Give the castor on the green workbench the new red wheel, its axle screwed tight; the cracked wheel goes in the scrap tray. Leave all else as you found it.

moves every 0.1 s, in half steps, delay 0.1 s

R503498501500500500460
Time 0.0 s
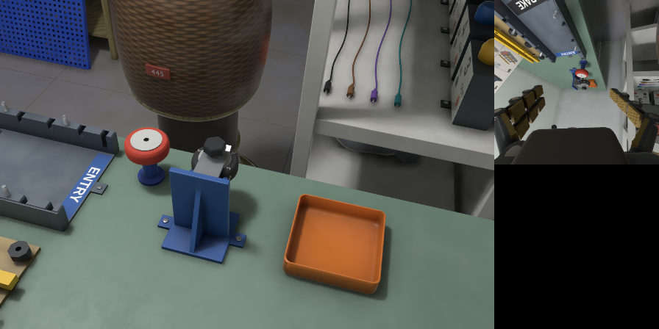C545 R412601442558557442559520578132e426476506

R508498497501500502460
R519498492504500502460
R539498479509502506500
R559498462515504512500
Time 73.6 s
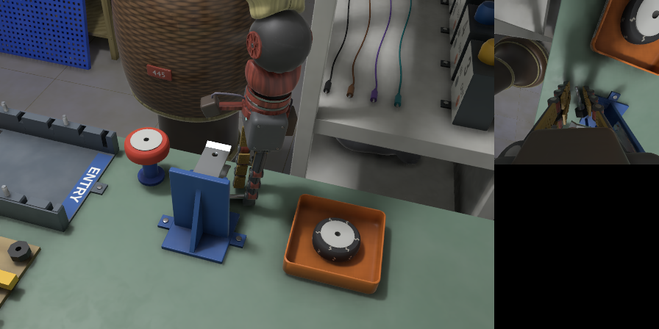C545 R506654393489599499513500401028e495497447

R498506501
R498506501
R499496503
hold
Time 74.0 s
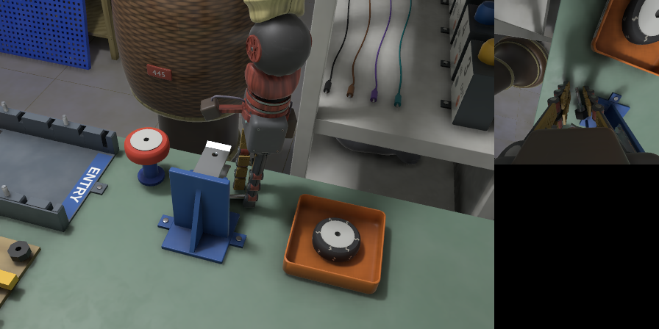C545 R506655393490599499513501401028e495498447

hold
hold
hold
hold
R498498501499498496486
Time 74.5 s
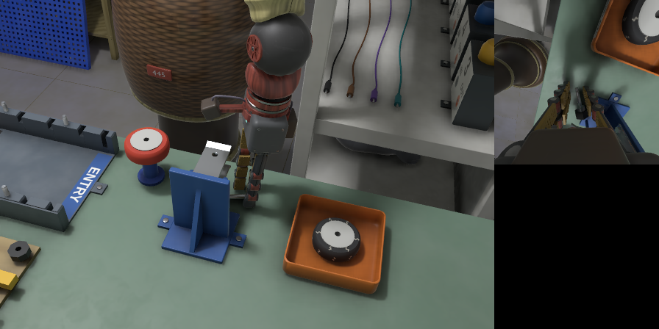C545 R506655393489599499513500401028e495498447

R498498501498498494500
R497500502498500494500
R497500502501500494500
hold
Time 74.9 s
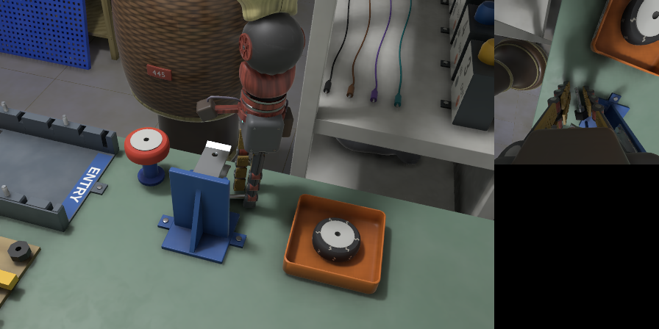C545 R506656393494600498513499401027e494497447

R498500501
hold
R499498503500500500494
hold
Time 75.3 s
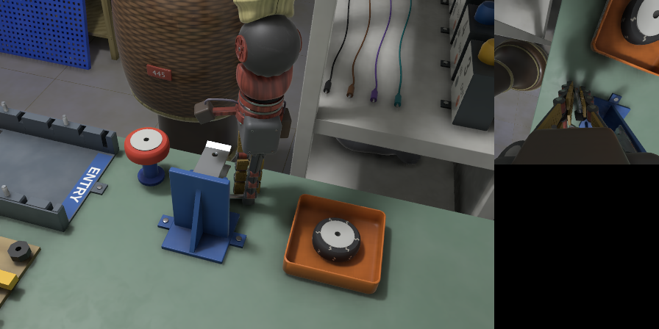C545 R505656392494600499513500401013e493498446

hold
R499498503497500499497
hold
R498498504500500500500
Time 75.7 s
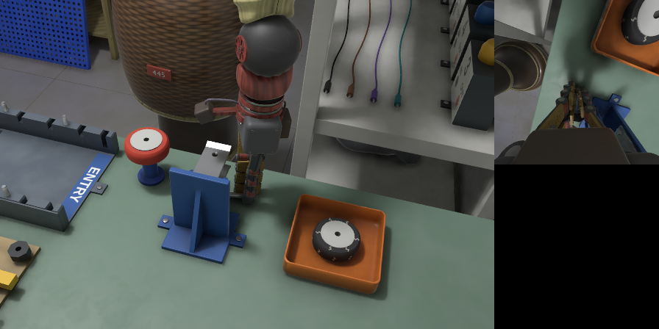C545 R506656392495600498514499401007e493498446

hold
hold
R507496503
R515494504
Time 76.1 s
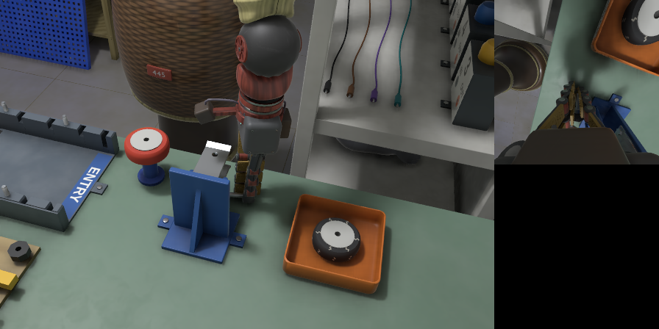C545 R506656393494600499514500401006e493498446

R529492507
R540492509
R545494513500494500500
R544496516500490500500
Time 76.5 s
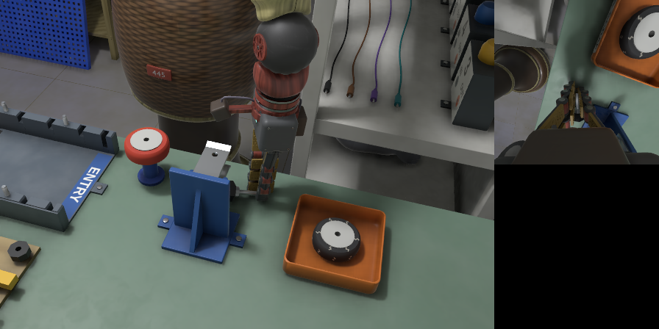C545 R514656394494600499515500401006e498498448

R544496519499486498500
R542494523499482498500
R540496526500480500500
R538496525500480500500
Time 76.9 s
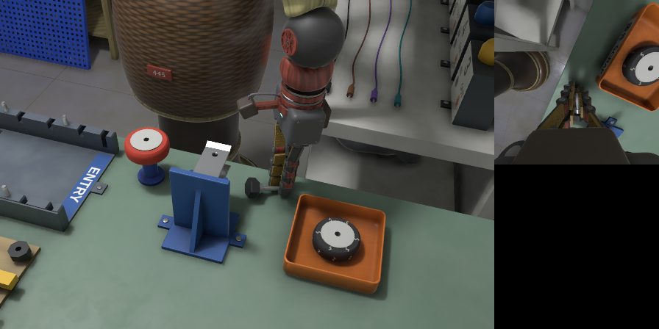C545 R521655397495600498525499403006e502497450

R530498519500484500500
R519500511500490500500
R507500507500494500500
hold
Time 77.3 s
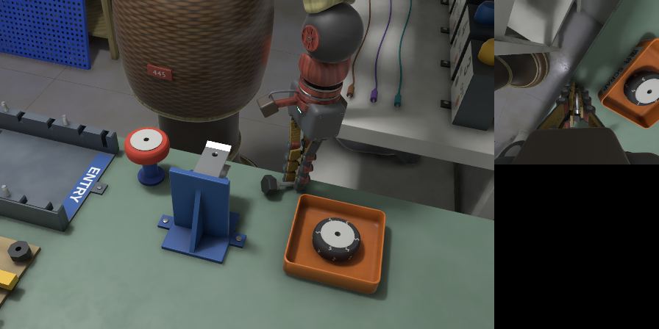C545 R527656400494600498535500406006e506498452

hold
R499494503499500498518
hold
R498494501500500500500
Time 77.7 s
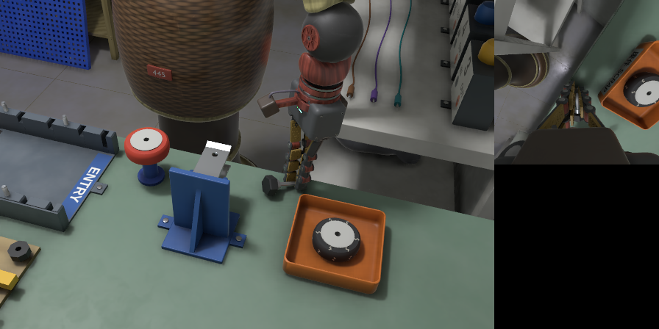C545 R527656401495600497535499406006e506497452

hold
hold
hold
hold
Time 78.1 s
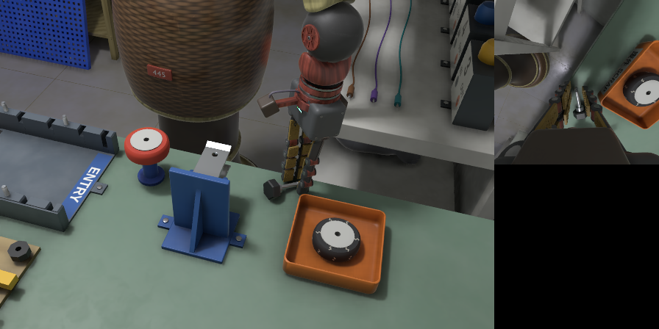C545 R527656400495600497535499406024e506497452

hold
R499482503
R498464504500502500540
R491444504494514499540
R480436506490528500540
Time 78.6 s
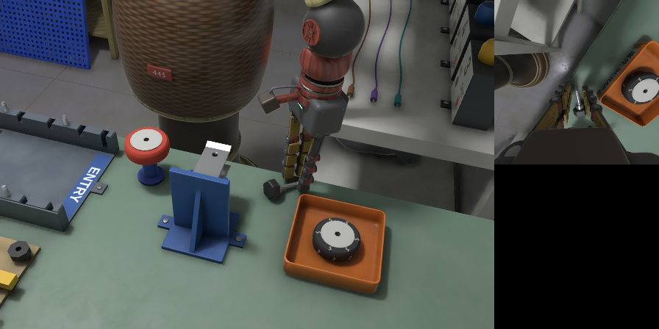C545 R527653400495600497535499406024e505495453

R471434510484540498540
R465440512482548498540
R460446512481552496540
R458448509481554496540
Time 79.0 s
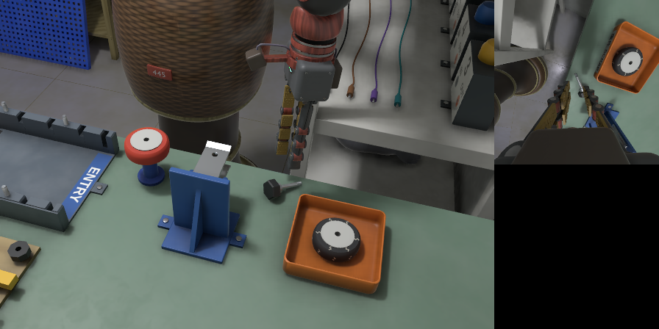C545 R521639402494599487504487401036e498483466

R455452511479554495540
R453456512480554492540
R450464515479552490500
R448468516478552488500
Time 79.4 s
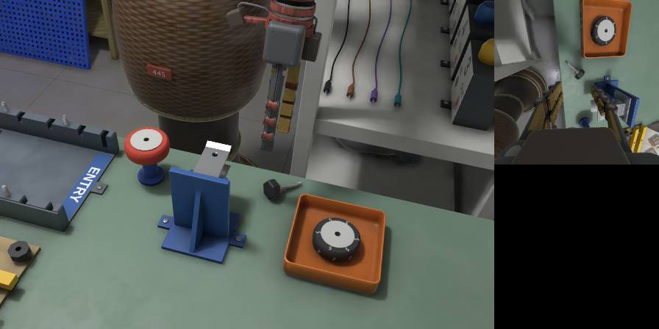C545 R511630404491596475466474410071e491477478

R444474516479552487500
R441478516478552486500
R436488516477550484500
R434494520476550482500
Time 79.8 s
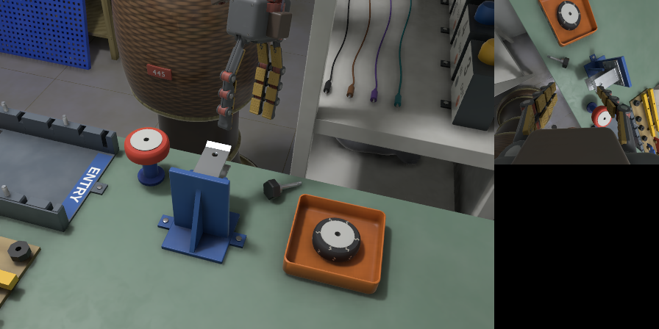C545 R500625407489592463433466434089e482478492

R431496520478550481500
R431496520477548480500
R431498520475548478500e472530562
R431502520475546478500
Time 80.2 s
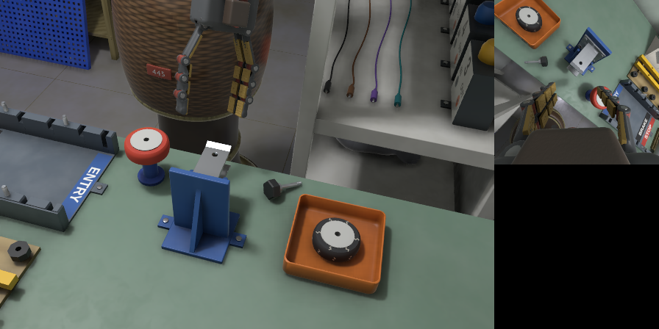C545 R487625410487588454413468463089e476484505

R433504519477544477500
R435506518476544475500
R441510513477544472500e484550559
R447520504477540472500
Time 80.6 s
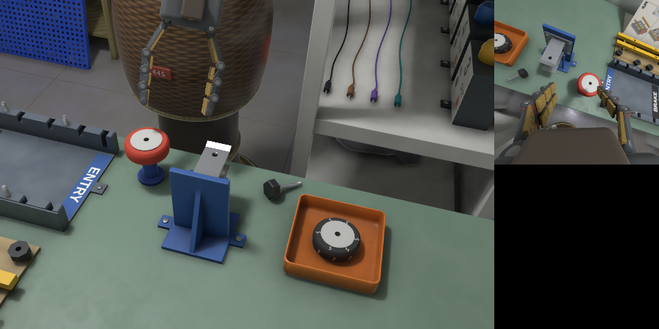C545 R472627414485580442401483502089e470496524

R464524493480532477500e500542514
R481518489484524484500e504516485
R496508493493514490500e503498476
R499502498e503500491
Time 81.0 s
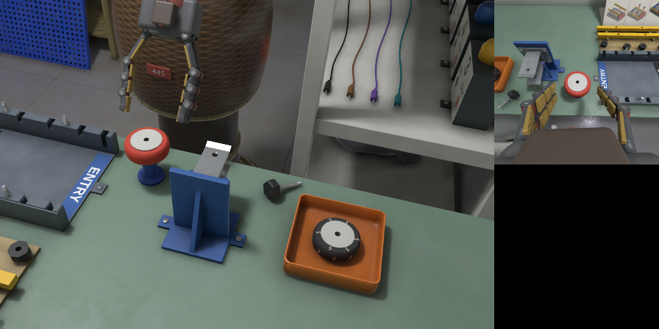C545 R466631413484575436403498523089e470502525

Re502498499
hold
R498496501498500501497
R496506493
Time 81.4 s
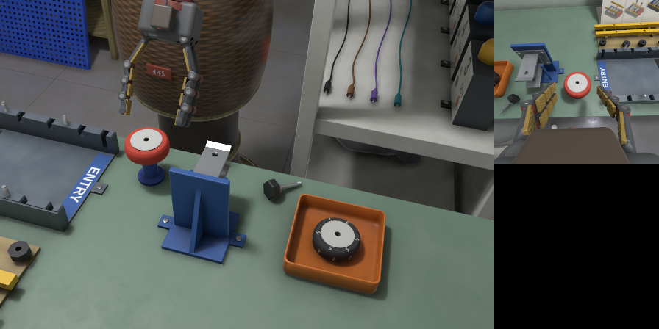C545 R466631412483574435403500525089e470501524

R493518486
R489528476
R487532470
R489530473
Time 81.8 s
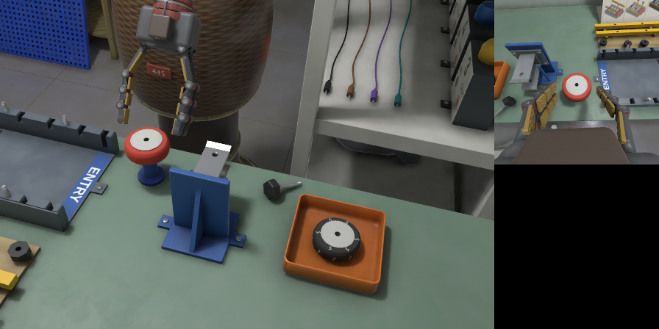C545 R464636408483574435403500525086e471502513

R492522481499500498474
R496510491
hold
hold
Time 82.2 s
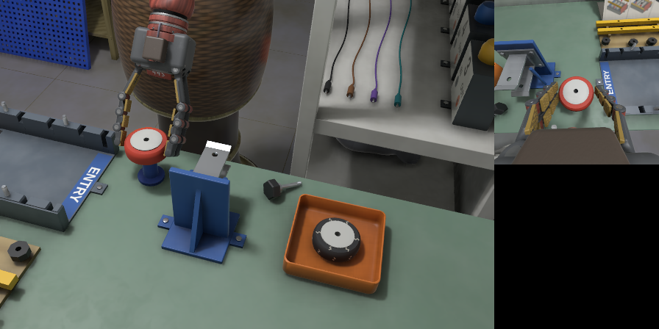C545 R463641404484574435403501525076e471503507

hold
hold
R498484501
R499470503
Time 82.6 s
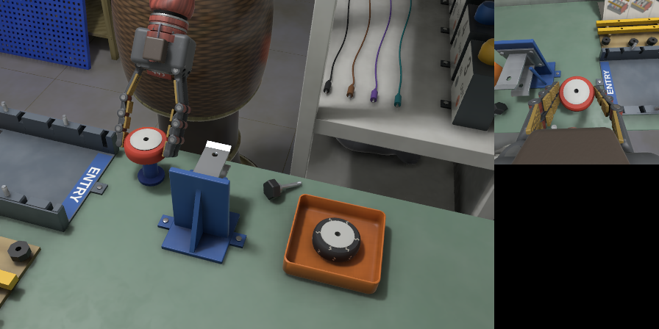C545 R463641404484574435403501525073e471503508

R504456507
R515450514
R540444526
R562444538
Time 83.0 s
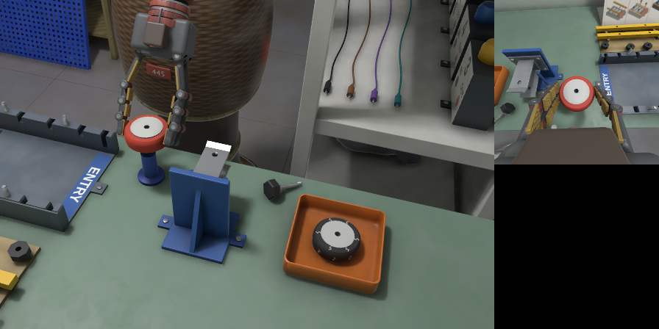C545 R464633405484574435403501525073e471497510

R585450539
R597462536
R602486523
R595510508
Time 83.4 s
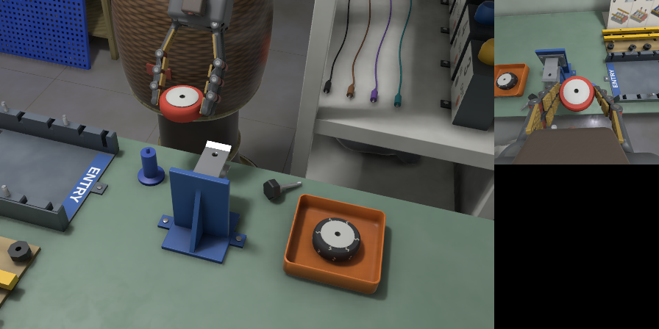C545 R483623413483574435403500526073e476485510

R570540489
R539560476
R515556476
R502538484
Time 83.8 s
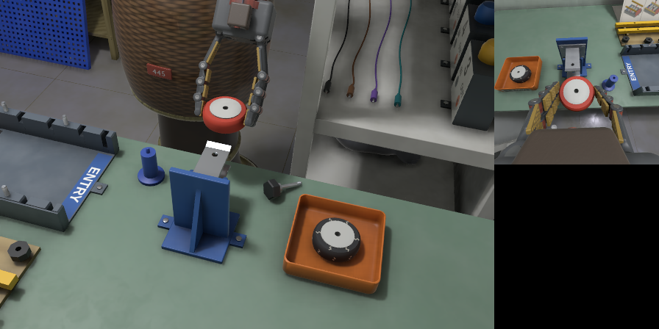C545 R495631410482574435403500526073e482490502

R497516495
hold
hold
hold
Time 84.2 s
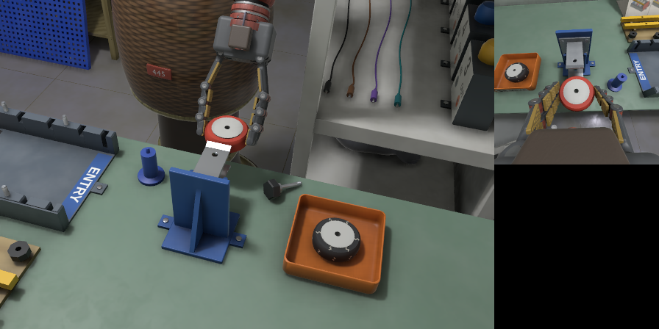C545 R496636408484574435403501525073e483495499

hold
R498496501
R498496501
R497496499
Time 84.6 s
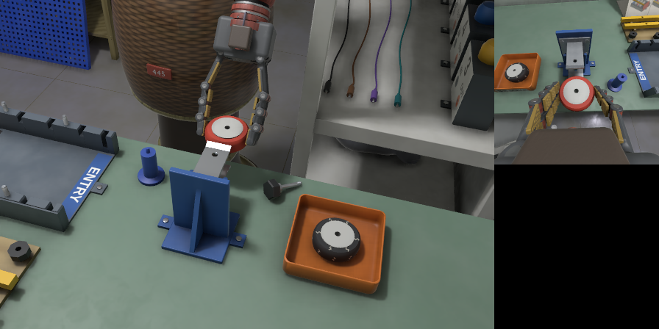C545 R496636408483574435403500525073e483495499

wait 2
R499496503
hold
R498496497
R495496486
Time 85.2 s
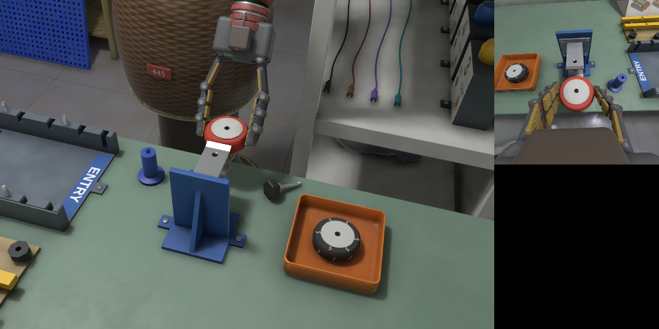C545 R496636407483574435403500525073e483495498

R493498476
R493498468
R491496465
R490494463
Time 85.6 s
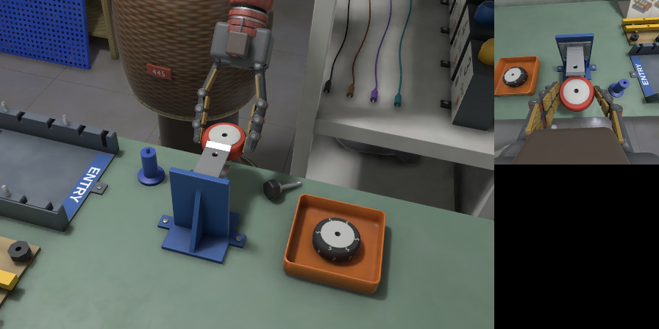C545 R495637402483574435403500525073e483496496

R489494466
R489496469
R490496475
R493496483
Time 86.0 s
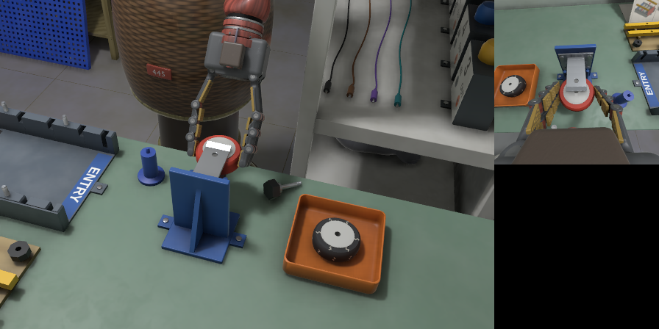C545 R493637394483574435403500525073e483497491

R496496491
R497498495
R497496495
hold
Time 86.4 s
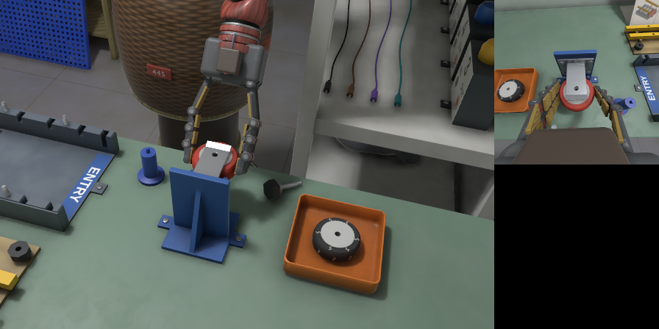C545 R492637391483574435403500525073e483498490

hold
hold
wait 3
R501496504
hold
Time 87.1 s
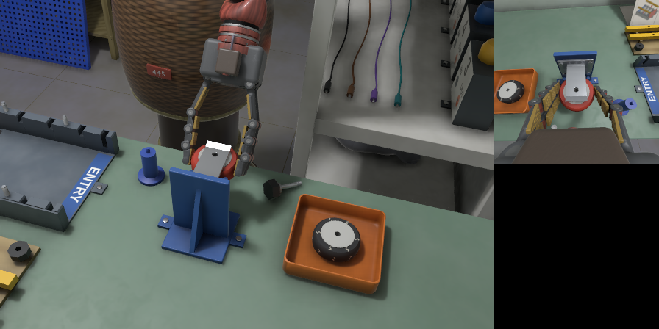C545 R492637391483574435403501525073e483498490

hold
hold
R497498502500500500513
hold
R499496503
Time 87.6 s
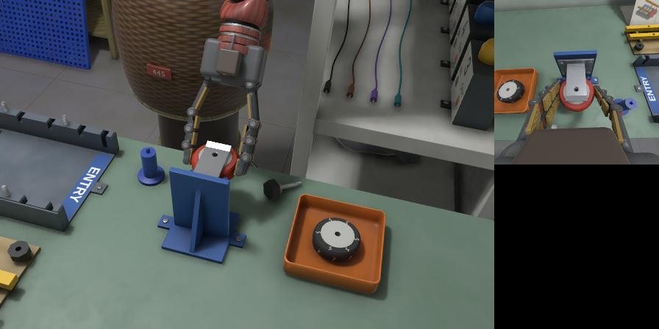C545 R492637391483574435403500525073e483498490

hold
hold
hold
hold
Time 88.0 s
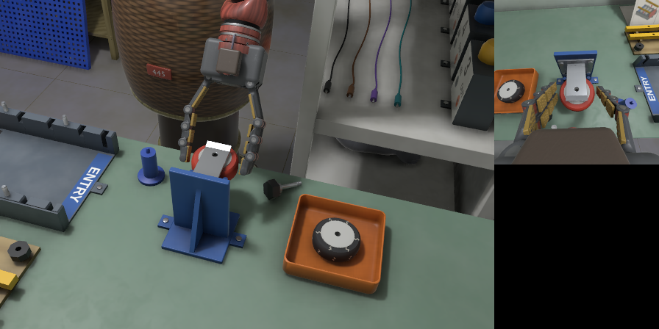C545 R492637391483574435403500525086e483498490

hold
R501486512
R504472524500498500500
R510454532504490507500
R514444532513480515466
